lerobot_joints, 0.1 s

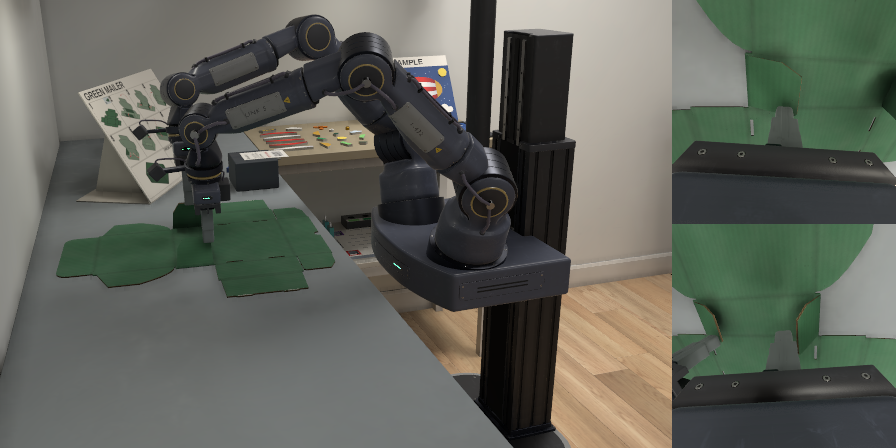R joints -23 47 -17 64 3 72 13, 587 -82 79, 1 18 -98, -6 -98 -18, 0. L joints -15 48 2 69 -13 67 17, 570 58 45, -1 -16 -99, -7 -98 16, 0. Torso joints 385. Base. Camera 729 1421 530, -28 -90 -33, -95 30 -2
{"right_j1.pos": -22.8, "right_j2.pos": 47.2, "right_j3.pos": -16.8, "right_j4.pos": 63.6, "right_j5.pos": 2.5, "right_j6.pos": 71.6, "right_j7.pos": 13.4, "right_grip.pos": 0, "left_j1.pos": -14.9, "left_j2.pos": 47.9, "left_j3.pos": 2.1, "left_j4.pos": 68.6, "left_j5.pos": -12.8, "left_j6.pos": 67.5, "left_j7.pos": 17.4, "left_grip.pos": 0, "t1.pos": 384.7, "forward.pos": 0.0, "left.pos": 0.0, "turn_left.pos": 0.0}

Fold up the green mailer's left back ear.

{"right_j1.pos": -23.1, "right_j2.pos": 47.6, "right_j3.pos": -16.7, "right_j4.pos": 63.1, "right_j5.pos": 2.6, "right_j6.pos": 71.9, "right_j7.pos": 13.8, "right_grip.pos": 1, "left_j1.pos": -17.3, "left_j2.pos": 41.5, "left_j3.pos": 3.3, "left_j4.pos": 79.0, "left_j5.pos": -15.6, "left_j6.pos": 65.3, "left_j7.pos": 13.7, "left_grip.pos": 36, "t1.pos": 384.7, "forward.pos": -0.1, "left.pos": -0.1, "turn_left.pos": 0.0}
